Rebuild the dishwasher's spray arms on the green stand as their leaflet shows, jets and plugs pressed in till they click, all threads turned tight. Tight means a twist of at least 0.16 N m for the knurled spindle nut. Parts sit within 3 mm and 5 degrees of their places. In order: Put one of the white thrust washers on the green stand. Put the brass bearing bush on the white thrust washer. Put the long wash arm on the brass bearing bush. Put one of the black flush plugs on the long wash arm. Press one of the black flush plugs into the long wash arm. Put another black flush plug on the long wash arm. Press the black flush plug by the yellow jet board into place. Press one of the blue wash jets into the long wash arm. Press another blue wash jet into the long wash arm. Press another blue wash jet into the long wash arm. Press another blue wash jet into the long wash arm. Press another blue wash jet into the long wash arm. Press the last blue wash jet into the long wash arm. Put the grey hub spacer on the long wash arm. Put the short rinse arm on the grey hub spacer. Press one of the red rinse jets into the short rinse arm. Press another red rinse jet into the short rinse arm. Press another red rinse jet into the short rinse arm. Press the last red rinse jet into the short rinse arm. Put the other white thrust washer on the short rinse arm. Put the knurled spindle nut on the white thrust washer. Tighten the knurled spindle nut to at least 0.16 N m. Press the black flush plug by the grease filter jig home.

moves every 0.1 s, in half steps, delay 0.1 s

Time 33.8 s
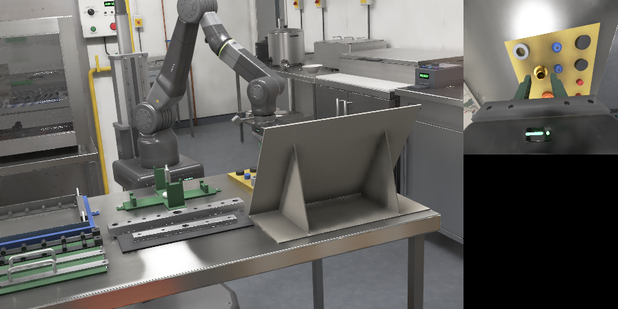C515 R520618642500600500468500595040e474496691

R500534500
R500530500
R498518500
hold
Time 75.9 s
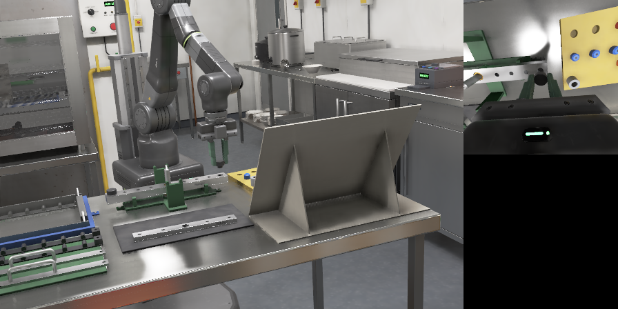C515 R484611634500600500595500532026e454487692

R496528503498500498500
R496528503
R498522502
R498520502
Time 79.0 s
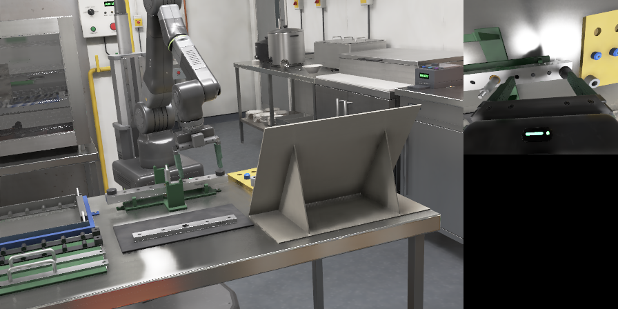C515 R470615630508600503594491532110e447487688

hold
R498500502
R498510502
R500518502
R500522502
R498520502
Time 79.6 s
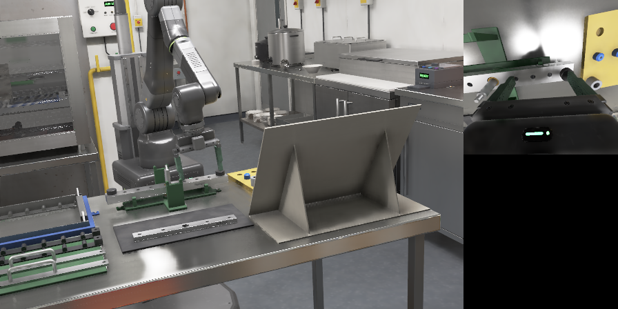C515 R470618630508600503594491532110e448488686

R498524502
R498530502
R498532502
hold
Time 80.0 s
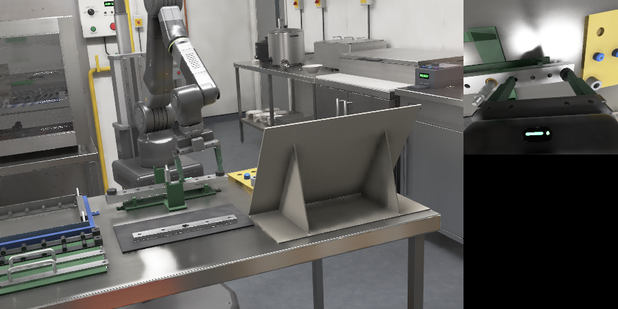C515 R470618630510599502594490533110e449488685

hold
R498518502
R498504502
R500488502
R503476504499500504460
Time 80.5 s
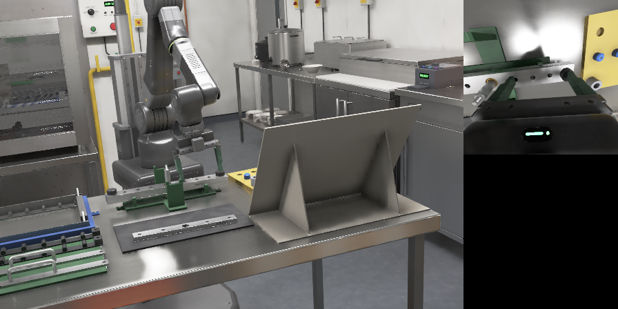C515 R470618630509600503594490532110e448488685

R516478507497500505460
R529488512497500507460
R542496516498500509460
R546500517498500509460
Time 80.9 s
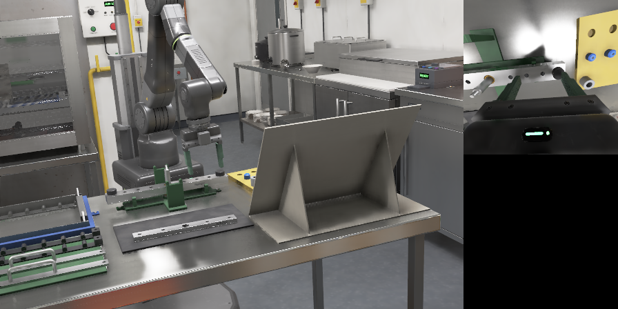C515 R475614632505600502594495533074e449487689

R542502516497500507470
R533500514497500505500
R518500509
R505500503
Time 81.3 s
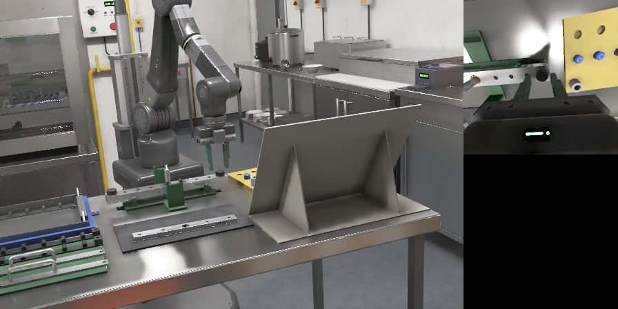C515 R483614635500600500594500533040e454488691

R500508500
R498514500
R498518500
R498518502
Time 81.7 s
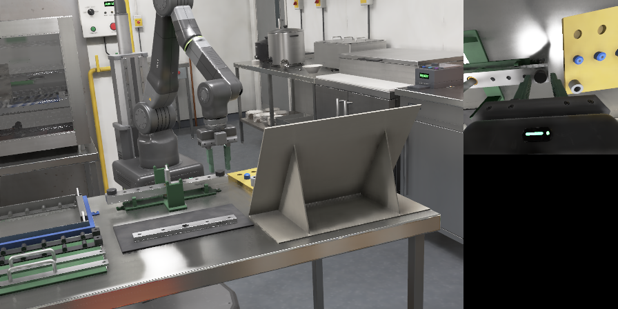C515 R483617635500600500595500533040e456488690

hold
hold
hold
R498500500500500500460
hold
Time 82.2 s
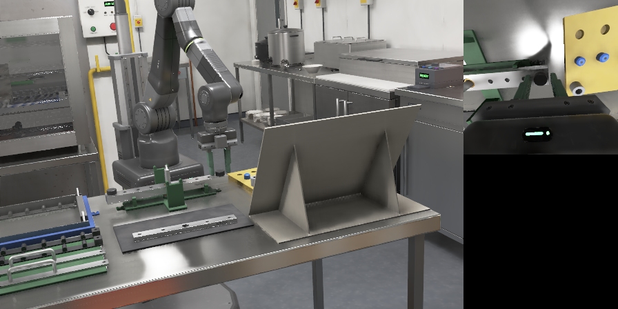C515 R483619635500600500595500533040e457489689

hold
hold
hold
hold
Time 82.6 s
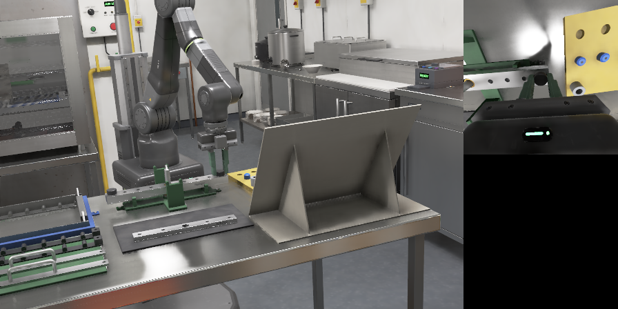C515 R483619635500600500595500533026e457489688

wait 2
R498494502
R498490502
R498492500500502502500
hold
R500498502500500500500
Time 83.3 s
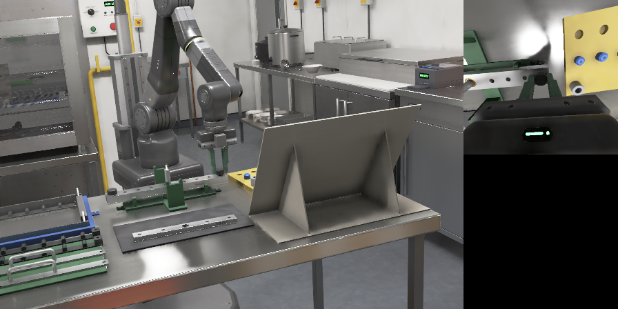C515 R483618635500600500595500532026e456489689

hold
hold
hold
R498496500
R498492500
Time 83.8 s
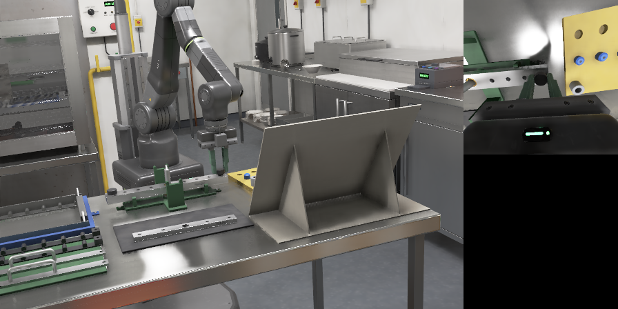C515 R483618635500600500595500532026e456489689

hold
hold
hold
R500488502
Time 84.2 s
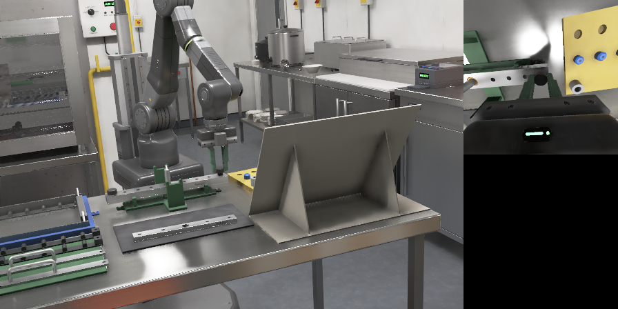C515 R483617635500600500595500532026e456489690

R498478502
R498474502
R498476500
R498484500
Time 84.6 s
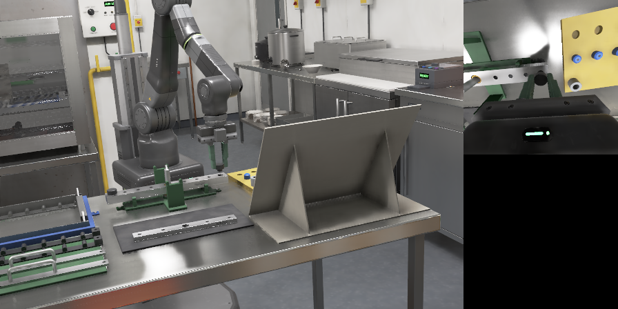C515 R483613635500600500595500532026e454487692

hold
hold
hold
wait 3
R500514502
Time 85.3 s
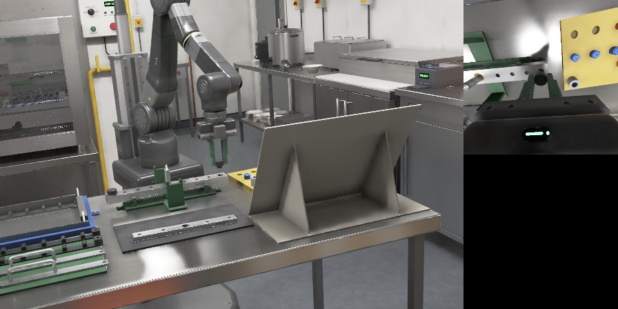C515 R483611635500600500595500532026e453487693

R500528502
R500530502
R498522502
R498518502
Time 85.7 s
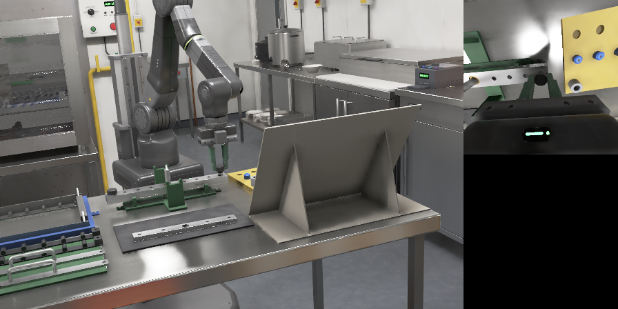C515 R484616635500600500595500532026e456488690

R498516500
R500510500
hold
hold
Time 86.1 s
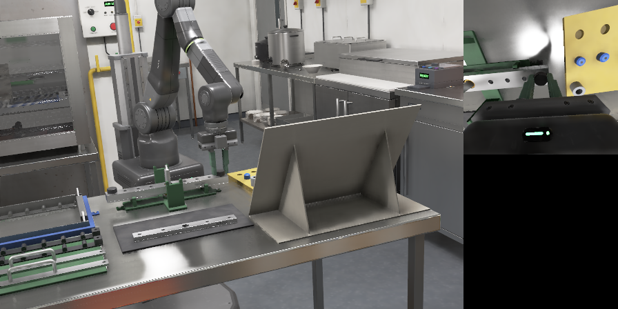C515 R483619635500600500595500532026e457489688

hold
R500502500
R500500500500500500511
hold
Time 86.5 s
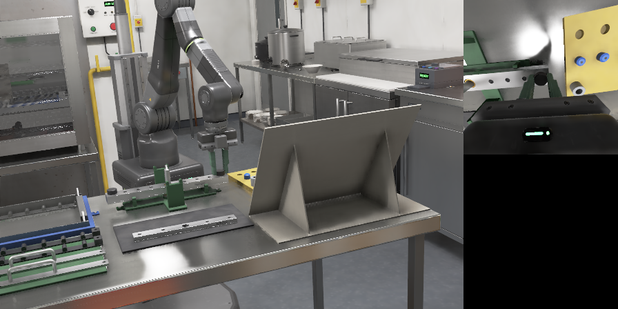C515 R483619635500600500595500532026e457489688

hold
R498498502
hold
R500498500
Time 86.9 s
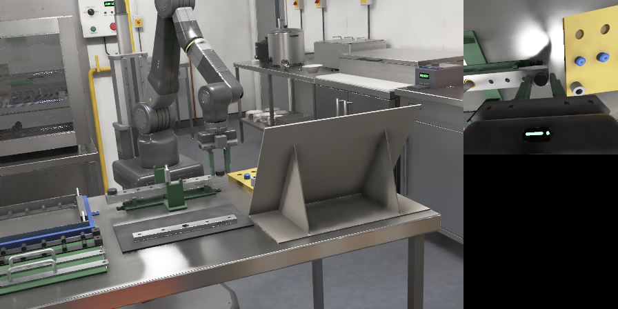C515 R483619635500600500595500532037e457489689

R500498500
R498488500
R498476502500500498540
R494476501500500498540
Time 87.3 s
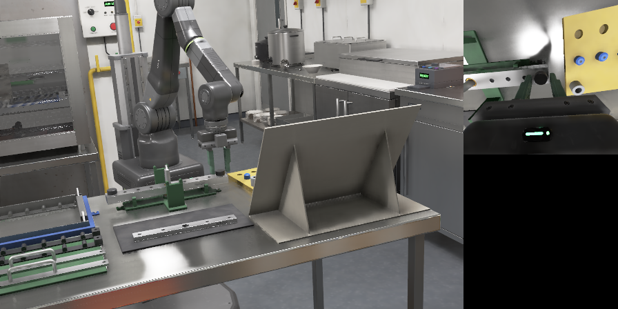C515 R483617635500600500595500532037e457489689

R487484498500500498540
R478494492501500496540
R465500489503500495540
R456502485503500493525
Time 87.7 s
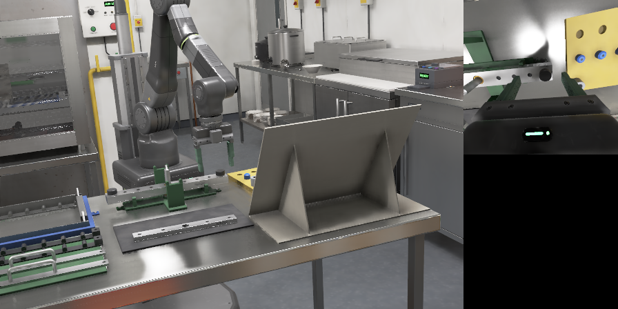C515 R480614633502600501595498532096e453488691

R454500485502500491500
R461500488
R470500492501500496500
hold
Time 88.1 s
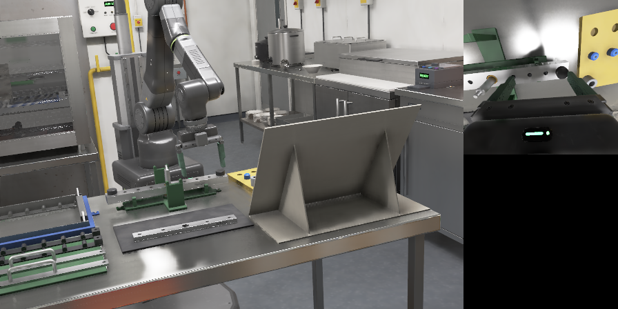C515 R471615630507600502594492532110e448487688

R494500501
hold
hold
R500508500
R500516500
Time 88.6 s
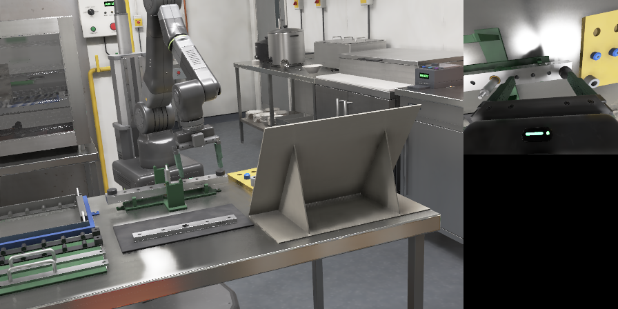C515 R470615630508600503594491532110e447487688

R498520502
R498518502
R498518502
R498524502
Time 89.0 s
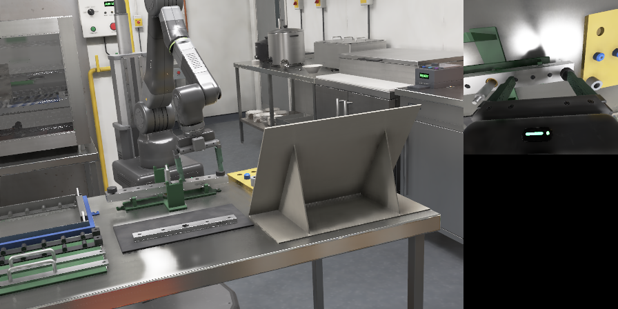C515 R470618630509600503594491532110e449488685

R498532502501500504500
R498538502
hold
hold
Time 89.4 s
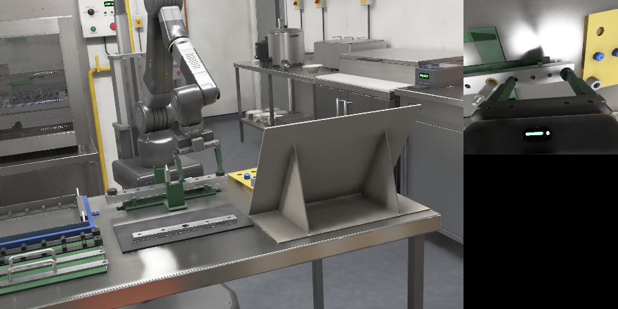C515 R470618630510599503594490532110e449488685

hold
R498524502
R498510502
R500492502
R503478504499500504460
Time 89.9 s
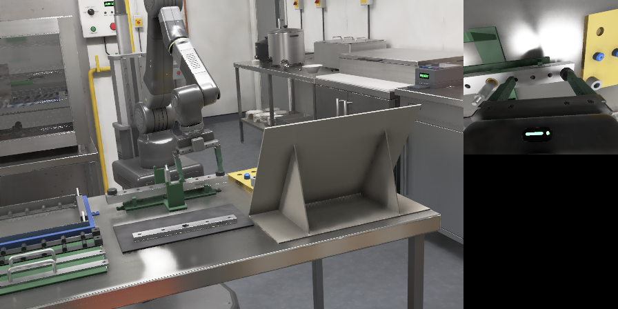C515 R470618630510599503594490532110e448488685

R514476507497498505460
R527486511497500507460
R540496514498500509500
R549502519498500509460
